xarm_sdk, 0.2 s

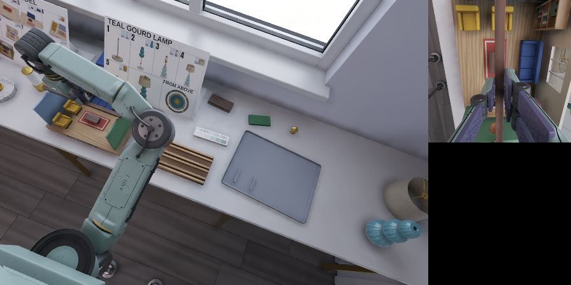R 654 302 177, 8 -1 -100, 100 1 8, 11. Base. Camera 322 -220 911, 44 4 -90, 34 -93 12
arm.set_servo_cartesian([654.0, 302.4, 177.2, 175.3, 0.5, 90.5])
arm.set_gripper_position(79)
base.move(0.0, 0.0, 0.0)

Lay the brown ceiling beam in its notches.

arm.set_servo_cartesian([653.1, 301.9, 170.2, 166.8, 0.8, 90.4])
arm.set_gripper_position(43)
base.move(0.0, -0.1, 0.0)
